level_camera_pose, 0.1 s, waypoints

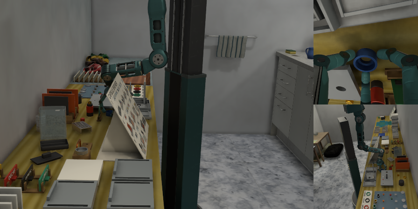R -227 600 1953, -17 98 12, -60 0 -80, 48, tips 0 -32 152, 29 17 152, -28 16 152. Base. Camera 620, 1 27 96, 100 -3 0
R443650738483598512440500420048t500500500i500500500m500500500 B500500500

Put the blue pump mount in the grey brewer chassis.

R443650738484598512441500420041t500504500i497498500m504498500
